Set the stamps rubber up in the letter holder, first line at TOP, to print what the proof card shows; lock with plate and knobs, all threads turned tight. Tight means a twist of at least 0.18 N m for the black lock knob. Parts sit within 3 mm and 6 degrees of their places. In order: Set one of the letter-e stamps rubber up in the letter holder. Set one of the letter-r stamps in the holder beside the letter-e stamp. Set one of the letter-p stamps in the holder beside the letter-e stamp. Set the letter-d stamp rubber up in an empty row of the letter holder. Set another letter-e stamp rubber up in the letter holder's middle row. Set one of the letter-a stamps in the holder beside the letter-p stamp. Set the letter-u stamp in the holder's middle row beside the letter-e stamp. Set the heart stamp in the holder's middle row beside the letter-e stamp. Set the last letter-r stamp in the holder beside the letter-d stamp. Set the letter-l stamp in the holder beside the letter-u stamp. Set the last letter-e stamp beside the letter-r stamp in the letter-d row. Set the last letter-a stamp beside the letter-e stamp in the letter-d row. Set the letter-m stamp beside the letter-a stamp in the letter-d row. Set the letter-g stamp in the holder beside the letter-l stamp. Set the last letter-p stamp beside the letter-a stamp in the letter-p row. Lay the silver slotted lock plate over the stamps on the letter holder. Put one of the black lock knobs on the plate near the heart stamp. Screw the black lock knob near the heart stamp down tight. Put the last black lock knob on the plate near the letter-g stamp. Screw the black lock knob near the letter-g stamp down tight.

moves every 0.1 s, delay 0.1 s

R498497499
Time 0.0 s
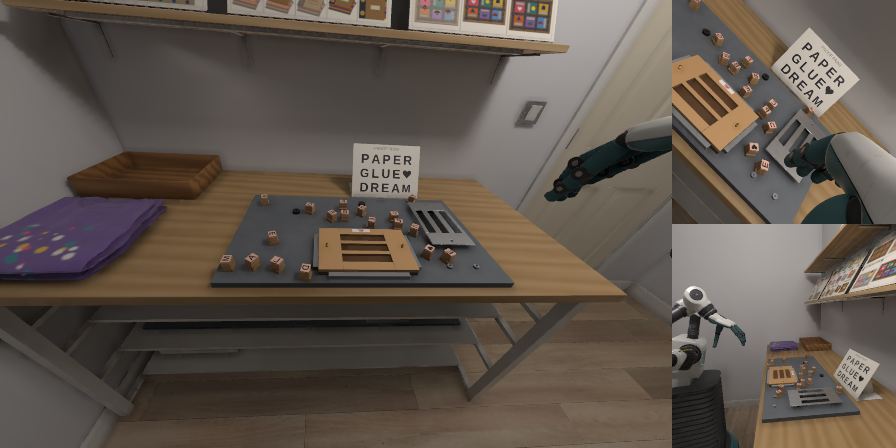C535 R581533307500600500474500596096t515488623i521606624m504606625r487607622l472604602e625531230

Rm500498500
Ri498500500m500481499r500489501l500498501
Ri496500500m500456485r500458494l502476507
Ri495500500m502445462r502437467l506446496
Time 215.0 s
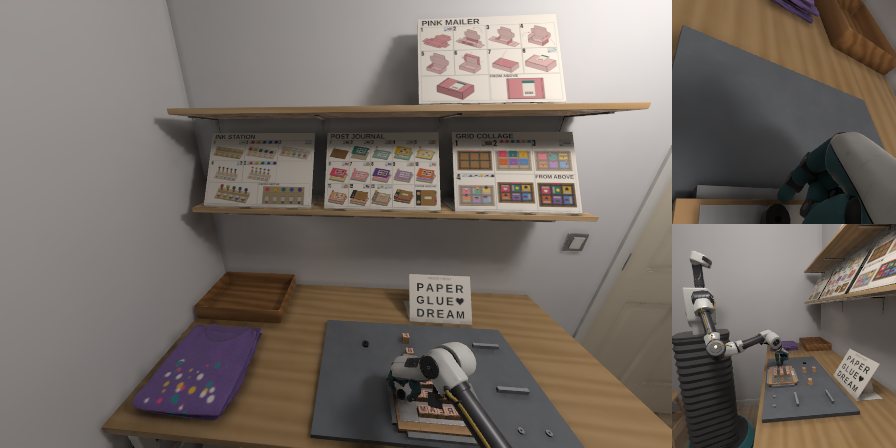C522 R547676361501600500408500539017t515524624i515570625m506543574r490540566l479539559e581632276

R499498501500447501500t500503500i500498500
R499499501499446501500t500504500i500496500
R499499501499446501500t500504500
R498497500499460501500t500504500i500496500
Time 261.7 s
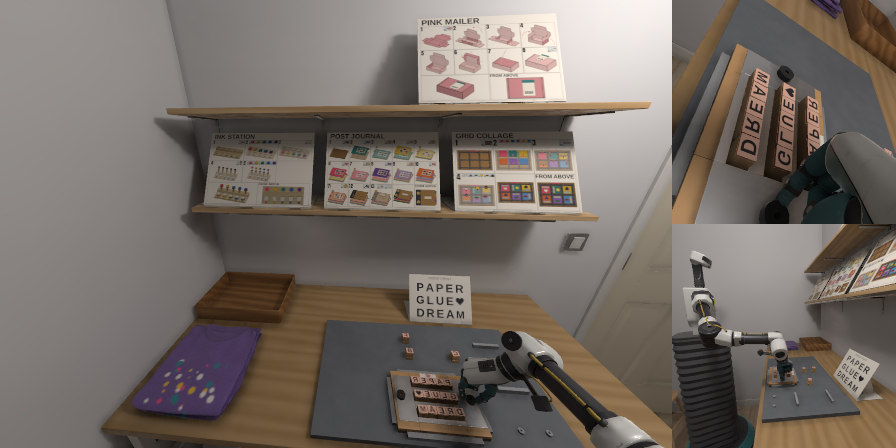C522 R597676358501600500414501551008t514532624i516566626m507544565r491541558l479540552e611604272

R498498498501533501500m500501498r499501499l500501499
R499498498501528500500
R499498498501526500500
R498498499501525500500r500501499l500501499
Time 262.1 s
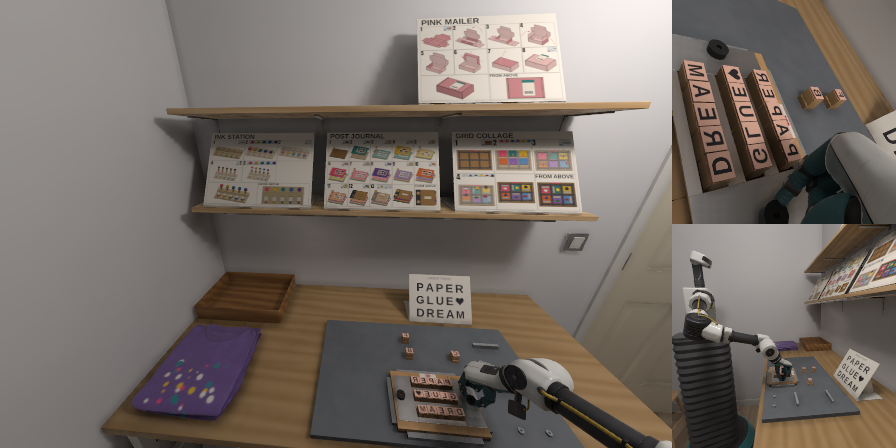C522 R596676358500600500444500583008t515532624i516566626m507545563r490542557l478541551e617595265

R498498499501525500500
R498498498501525500500
R498498498501525500500
R498498499500526500500
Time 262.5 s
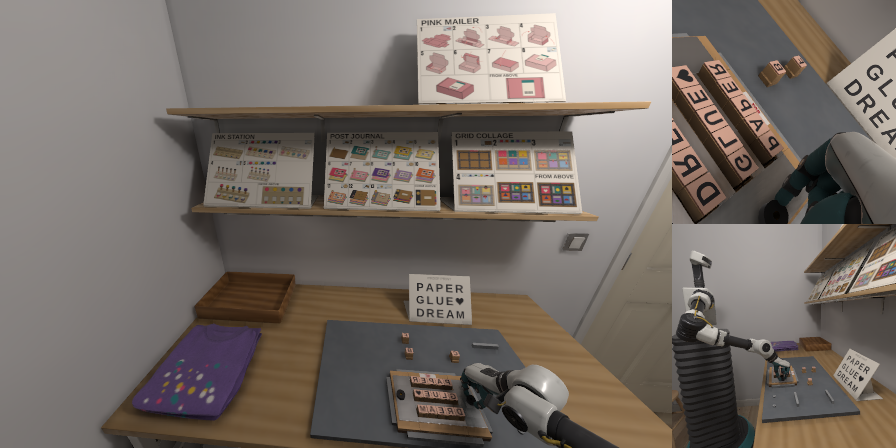C522 R596676358501600501478499597008t515532624i516566626m507545563r490542556l478542551e616599259

R498498499500531500500
R498498499501538500500
R498498499501545500500
R498498500501550499500
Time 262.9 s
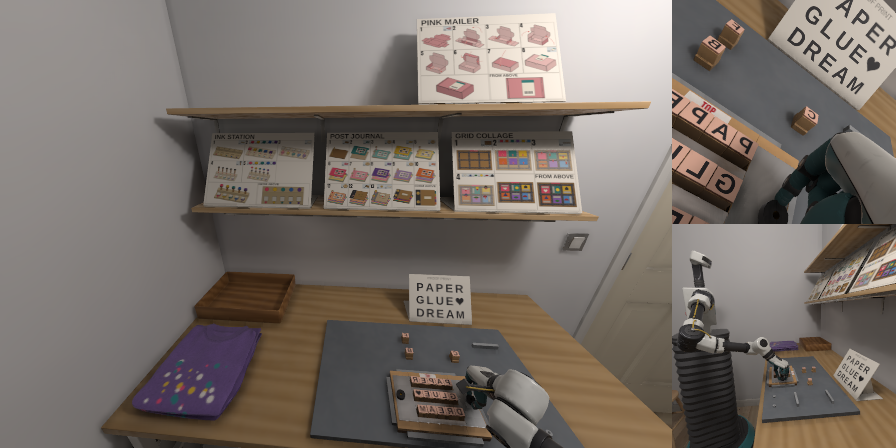C522 R596676358500600501531499595008t515532624i516565626m507545563r490542556l478542551e607615256

R498498500501554499500
R498498500500555499500
R498498501500555500500
R498498502500556500500
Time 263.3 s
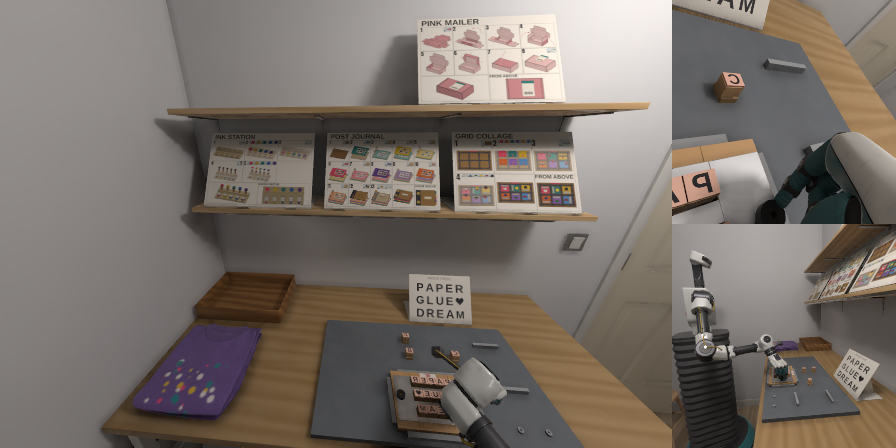C522 R597676357501600501590499543008t514531624i516563625m507545563r490542556l478542551e583635265

R498498502500555499500
R498498502500555499500t505514496i501488496r500501500
R498498501500549499500t504510498i501492498
R499496501499528499500t501502500i500498500r499500500
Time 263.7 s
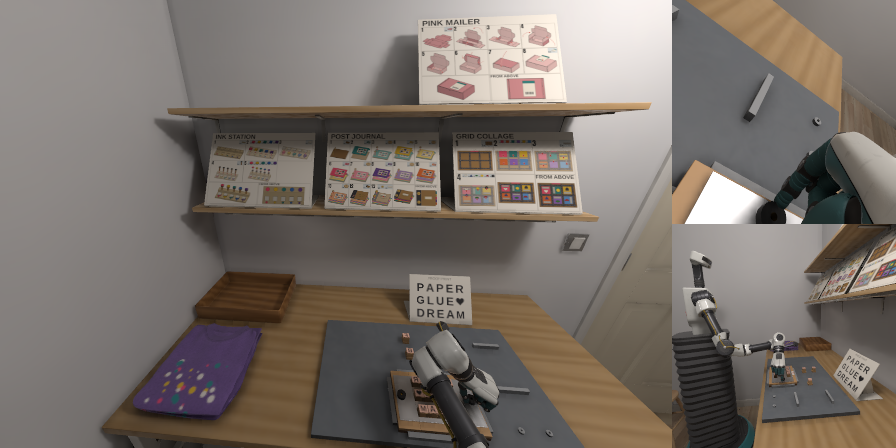C522 R596676358501600501597499475008t513531624i516563625m507545563r490543556l478542551e570636280

R500495500499502500500t500499500i500502500r500499500
R500495499500475500500t500497500i500503500
R500495499500455500500t501496500i501504500
R499496498500446500500
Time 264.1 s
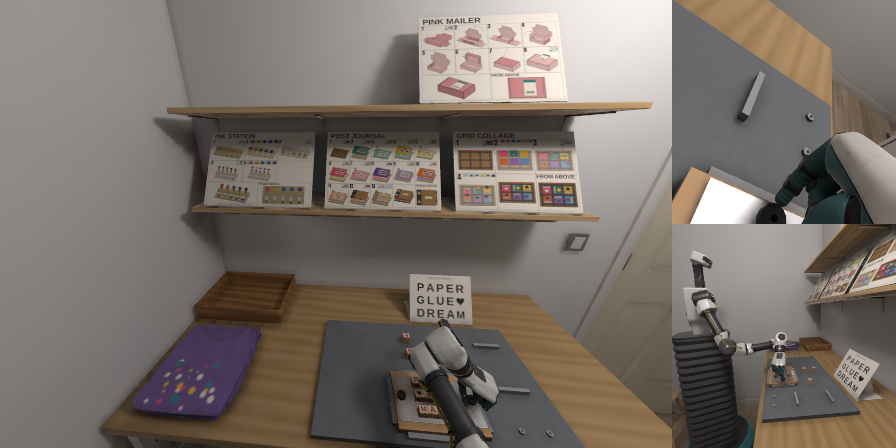C522 R597675357501600500600499495013t513528624i516567625m507545563r490542556l478542551e571636278

R499498498500445500500t501497500i500502500m500499504r500499502l500499501
R499499499500445500500t501498500i499501500m500498507r500499506l501498505
R499499500500445500500t501498500m500498508r500499506l500498504
R499499500500445500500i499501500m499500506l501499506
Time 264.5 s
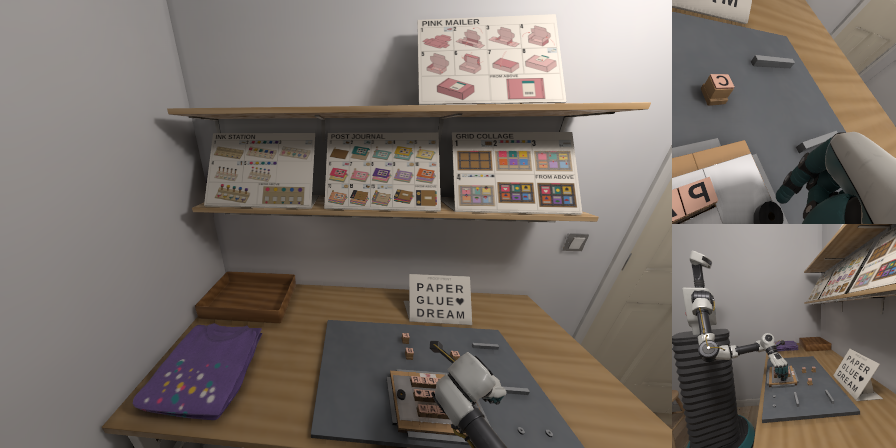C522 R597675358502600500572498570016t514525624i516569626m507543569r490541561l478540554e592630260

R499498500500446501500t501499500m499501504r500500502
R498498500500449501500m500500502r500500502l501499504
R498498500500452501500m500500502r500500502l500500502
R499499501500461501500r500500502
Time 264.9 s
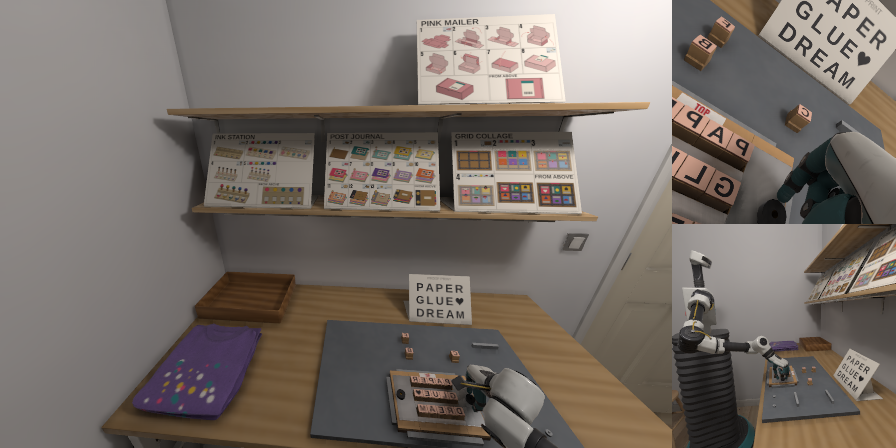C522 R596675358502600501503499600018t515524624i515570626m506543573r490541564l479539559e613606257

R500498502500470501500r500500502l500500501
R500498501500475501500
R501498500500476500500
R501498500500476500500
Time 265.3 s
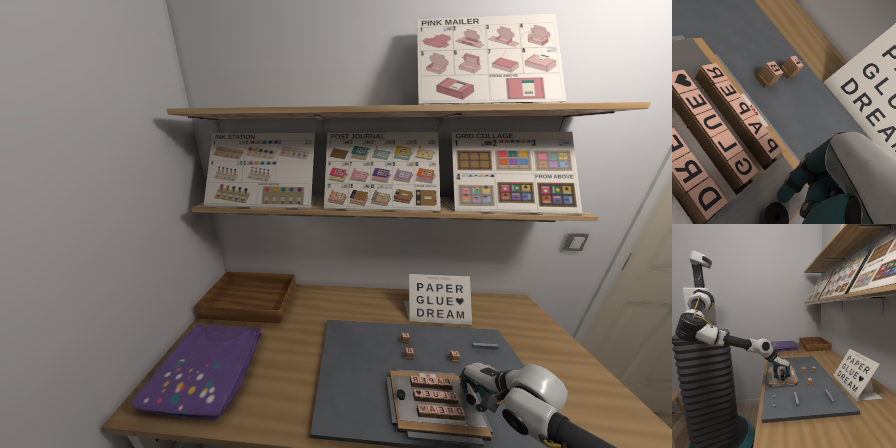C522 R596675358501600501463499593018t515524624i515570626m506543574r490541566l479539560e618595262

R500498500499476500500
R499498500499476500500
R498498500500475500500
R498498500500474500500
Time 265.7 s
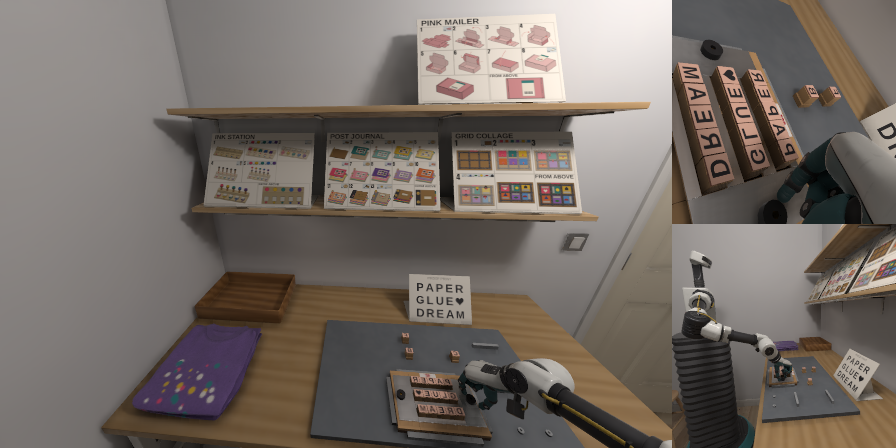C522 R597675358501600501432500574018t515524624i515570626m506543574r490541566l479539560e616596267

R498498499499468500500
R498498500499461500500
R498499500500457500500
R498500500499455500500
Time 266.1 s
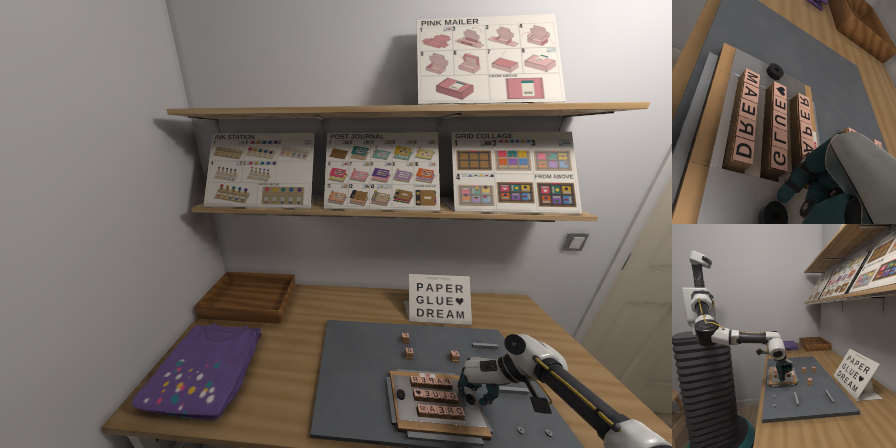C522 R596675358500600501404499528018t515524624i515570626m506543574r490541566l479539560e606608278

R498500500499454499500t500505500i500494500
R498500499499455499500
R498500498499456498500i500494500
R498499498498465498500t500504500i500499500
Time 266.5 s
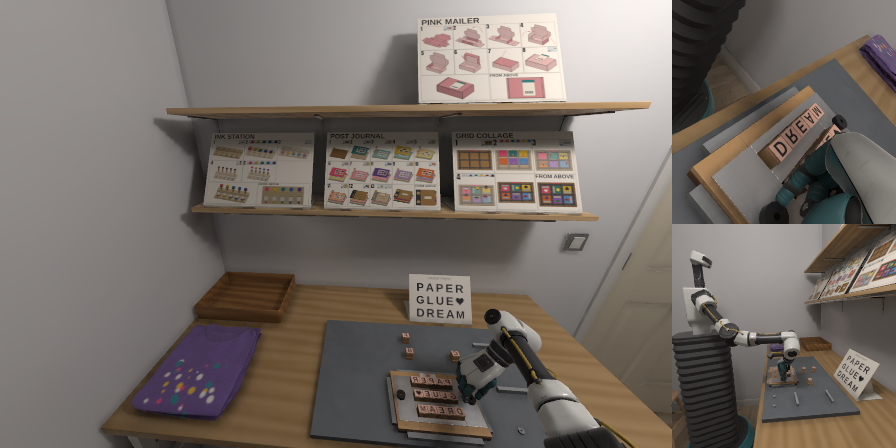C522 R596676358499600501407499463012t515528624i515566626m506543574r490541566l479539560e587611299

R498498497498482498500t500504500
Rt500504499i501493498l500500499
Rt501509497i502488497m500500497r500500497l500500497
Rt501507498i501490498l501500497
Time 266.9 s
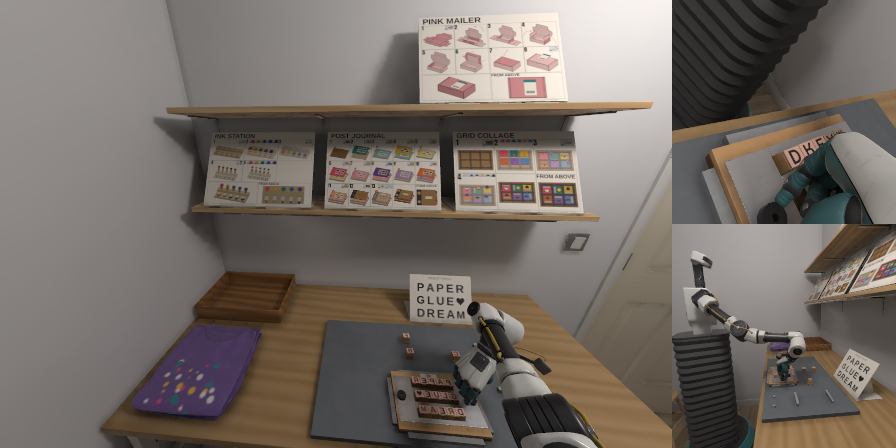C522 R596676358500600500414500448010t514529624i515564625m506543573r490541565l479539559e582610305

R501498497500510499500t502508498i501491498m500500497r500500497
R501498497500528499500t502509498i501490497m500500497r500500497l501501497
R502498497501541499500t503511497i502489496m500500497
R502498496501546500500t504512497i502488496m500500497r500500497
